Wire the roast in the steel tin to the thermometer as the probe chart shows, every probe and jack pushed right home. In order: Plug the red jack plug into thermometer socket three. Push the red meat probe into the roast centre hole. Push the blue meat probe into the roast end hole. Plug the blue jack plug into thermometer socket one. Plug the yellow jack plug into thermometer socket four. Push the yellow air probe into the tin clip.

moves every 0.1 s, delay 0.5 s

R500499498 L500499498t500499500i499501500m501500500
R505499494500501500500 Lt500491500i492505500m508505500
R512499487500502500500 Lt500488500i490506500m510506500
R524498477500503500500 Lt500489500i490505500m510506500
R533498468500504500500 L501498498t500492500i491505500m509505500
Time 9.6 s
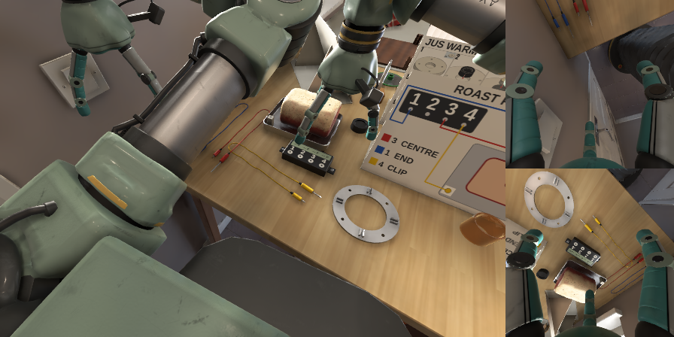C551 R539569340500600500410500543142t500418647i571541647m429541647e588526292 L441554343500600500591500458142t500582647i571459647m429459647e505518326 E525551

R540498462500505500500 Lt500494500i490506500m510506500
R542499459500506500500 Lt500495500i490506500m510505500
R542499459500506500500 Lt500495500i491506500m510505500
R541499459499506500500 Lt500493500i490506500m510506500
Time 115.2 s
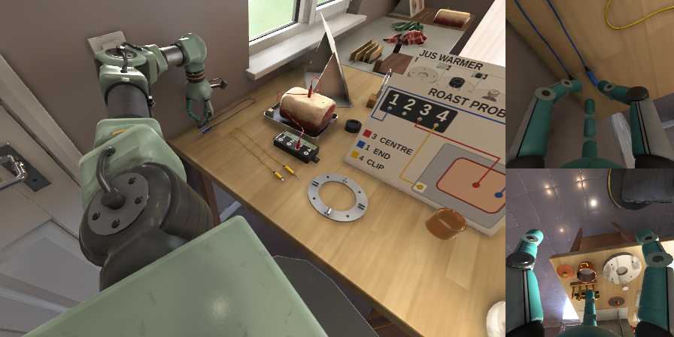C548 R623569184500600500485500599142t500418647i571541647m429541647e598538124 L452619427500600500575500434028t500522646i519489647m482489646e433548360 E557548

L501498498
hold
hold
L499498499
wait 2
L500503499
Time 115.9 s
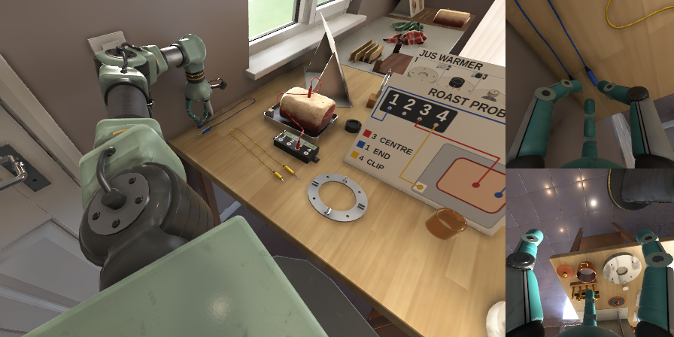C548 R623569184500600500485500599142t500418647i571541647m429541647e598538124 L452619427500600500575500434028t500522646i519489647m482489646e433548360 E557548

L499509499
L499516499
L499519499
L500520500
L499517499
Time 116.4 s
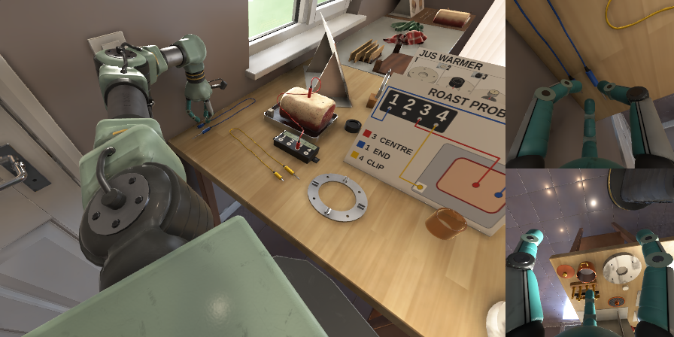C548 R623569184500600500485500599142t500418647i571541647m429541647e598538124 L452619427500600500575500434028t500522646i519489647m482489646e433548360 E557548

L499513499
L500508499t500496500i496503500m503502500
L500505499i495503500m504503500
L500502499t500496500
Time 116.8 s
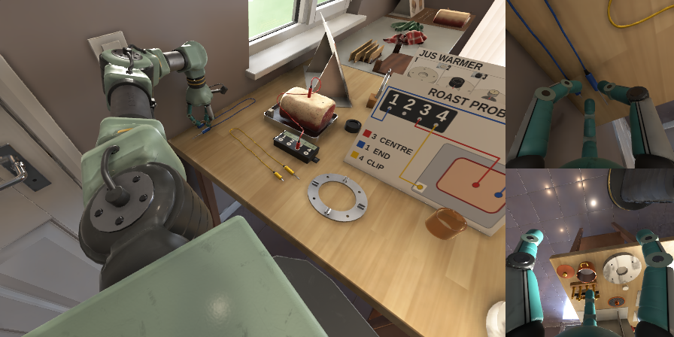C548 R623569184500600500485500599142t500418647i571541647m429541647e598538124 L452626427500600500575500434028t500522646i519489647m482489646e435549361 E557548

L499501498t500495500i495503500m504503500
L499501498t500498500i495503500m504502500
L499501498t500501500i499501500m502501500
Lt500497498i496503497m504502497
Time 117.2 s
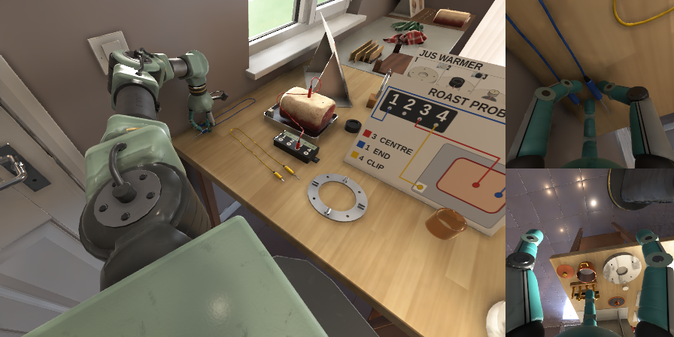C548 R623569184500600500485500599142t500418647i571541647m429541647e598538124 L452631427500600500575500434024t500520646i517490647m483490647e437550362 E557548

Lt500493497i493505496m506504496
Lm504504497
Lt500494498m504503498
hold
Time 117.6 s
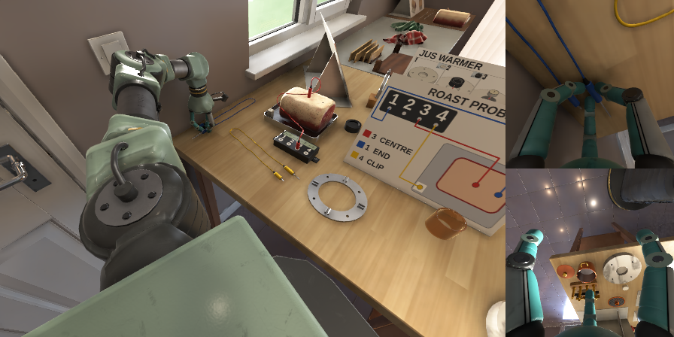C548 R623570184500600500485500599142t500418647i571541647m429541647e598538124 L452632427500600500575500434017t500517647i513492647m487492647e437550362 E557548

hold
hold
L498498499
L498494499
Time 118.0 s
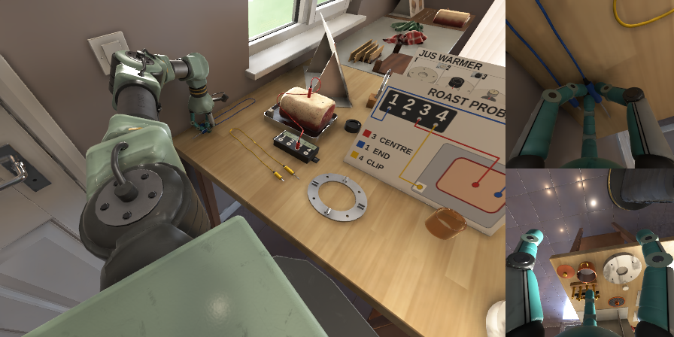C548 R623570184500600500485500599142t500418647i571541647m429541647e598538124 L452632427500600500575500434011t500517646i509493645m490493645e437550362 E557548

L499489499
L500484499
L500482499500499500500
L500483498
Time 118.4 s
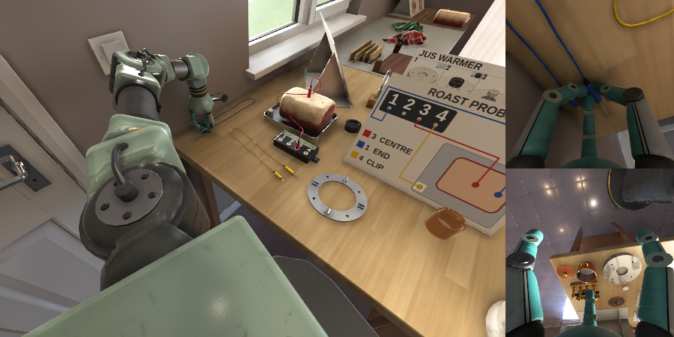C548 R623570184500600500485500599142t500418647i571541647m429541647e598538124 L452632427500600500575500434010t500517646i509493645m491493644e437550362 E557548

L500488498
hold
L499497499
hold
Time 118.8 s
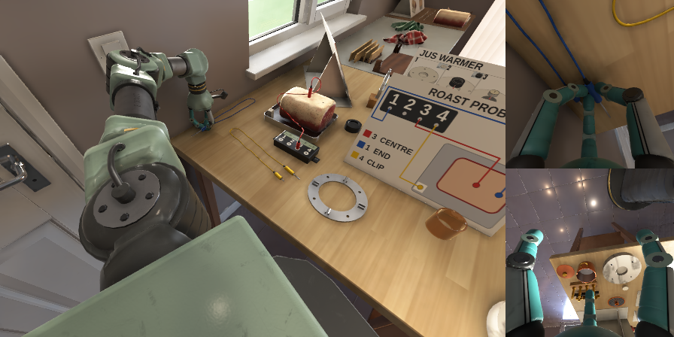C548 R623569184500600500485500599142t500418647i571541647m429541647e598538124 L452627427500600500575500434010t500517647i509493645m491493644e435549361 E557548

hold
L505494495502507500500
L510488491504516501500
L514480489508528504500
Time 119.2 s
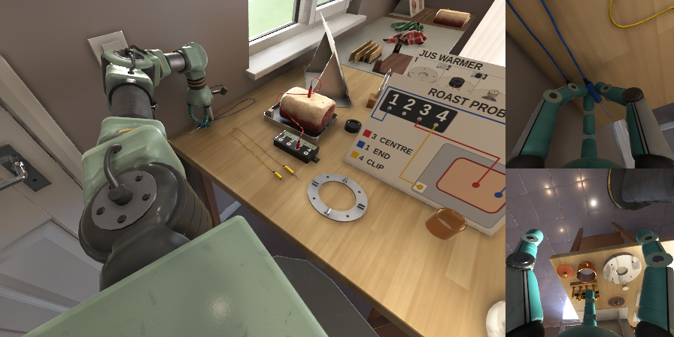C548 R623569184500600500485500599142t500418647i571541647m429541647e598538124 L452625427500600500575500434010t500517647i509493645m491493644e435549361 E557548

L516474488510536506500
L518472488511541508500
L518473488510542510500
L516474491509543512500
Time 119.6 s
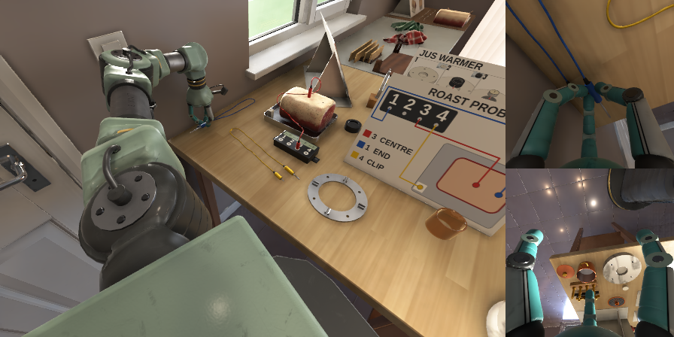C548 R623569184500600500485500599142t500418647i571541647m429541647e598538124 L453623426500600502569502428010t500517647i509493645m491493644e432549359 E557548

L512475494509542513500
L509476496508541515500
L509477497508541516500
L509478497507540518500
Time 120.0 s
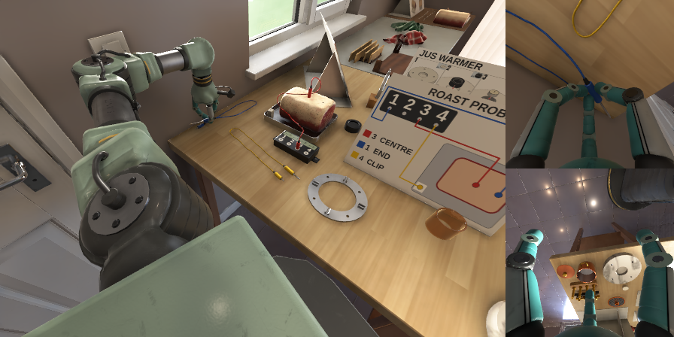C548 R623569184500600500485500599142t500418647i571541647m429541647e598538124 L460614422495598517526518405010t500517647i509493645m491493644e423550355 E557548

L509478497507540520500
L509478497507539522500
L510478497506538523500e502503499
L509479497505537524500
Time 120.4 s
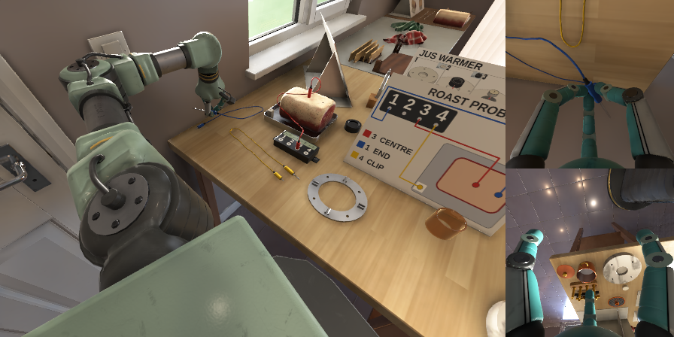C548 R623569184500600500485500599142t500418647i571541647m429541647e598538124 L464605421490594532469528409010t500517647i509493645m491493644e420550352 E557548

L509478497505536526500
L509479497505535528500
L510479497505534529500
L510479497504533530500
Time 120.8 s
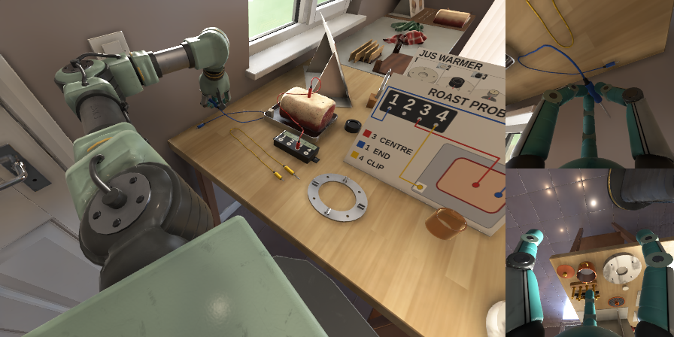C548 R623570184500600500485500599142t500418647i571541647m429541647e598538124 L467597421485587547423519440010t500517647i509493645m491493644e419550352 E557548

L509478497503532531500
L508478498503531533500
L506479499503529534500
L506479500503528535500
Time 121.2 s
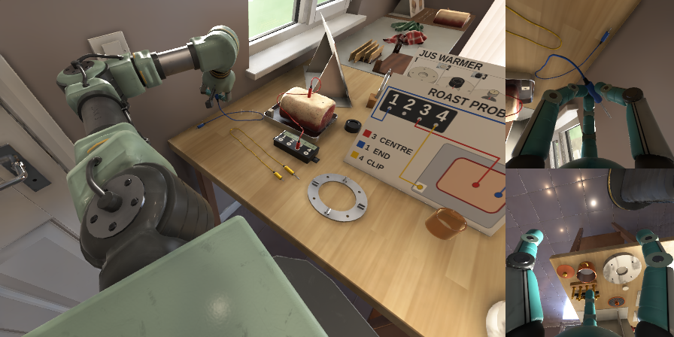C548 R623569184500600500485500599142t500418647i571541647m429541647e598538124 L471590421481578560402490482010t500517647i509493645m491493644e420550352 E557548

L506479500502526536500
L506479500502525538500
L506479500502523539500t500495498m502503499
L506479500501522539500
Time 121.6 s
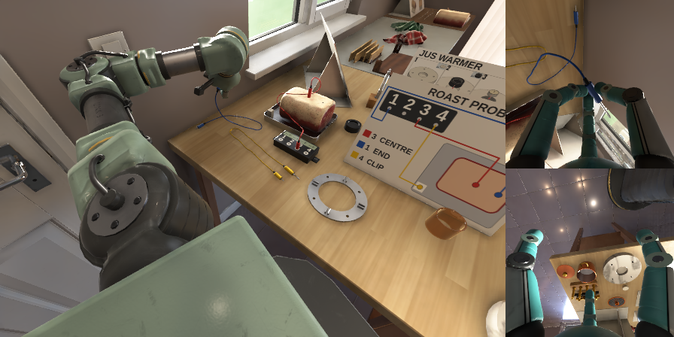C548 R623570184500600500485500599142t500418647i571541647m429541647e598538124 L474582421478566572415451519010t500517647i509493645m491493644e421549354 E557548

L506479500501520540500i497503498
L506479500501519541500
L505479500501517542500
L505479500500515542500
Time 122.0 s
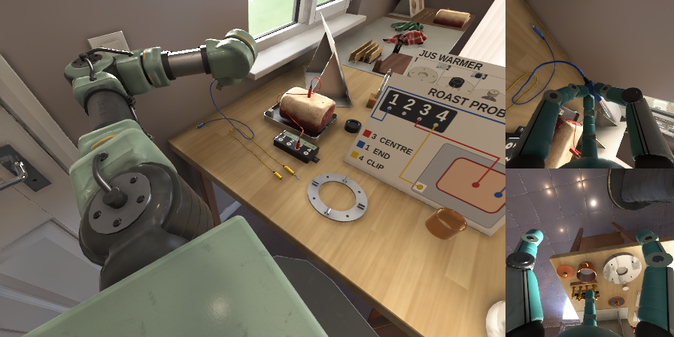C548 R623570184500600500485500599142t500418647i571541647m429541647e598538124 L476574421475552581458418539008t500515646i508494645m492493644e424548355 E557548

L506479500500514543500
L506479500500512544500
L506479500500510544500
L506480500500508544500
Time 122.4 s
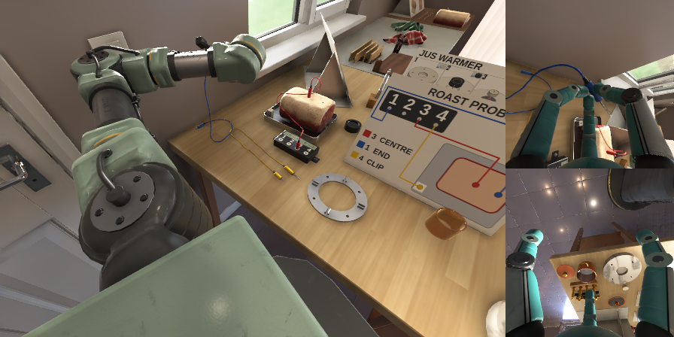C548 R623570184500600500485500599142t500418647i571541647m429541647e598538124 L479566422472537589515411542007t500515646i507493645m492493645e426547357 E557548

L506479500500507544500
L504480501499505542500
L503482501499503538500
L502486501500501529500
